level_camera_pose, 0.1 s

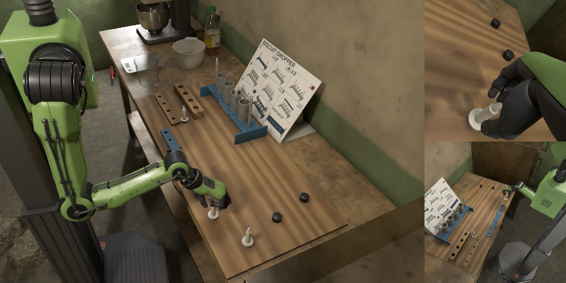R 6 891 695, 0 100 0, 100 0 1, 33, tips 15 23 125, 24 71 125, 6 71 126, -10 40 66. Base. Camera 969, 0 66 75, 100 0 0
R501723424500600500600500501033t500500500i500500500m500500500r500500500 B500500500

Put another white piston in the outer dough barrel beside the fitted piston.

R501723424500600500600500501029t500505500i500496500m500496499
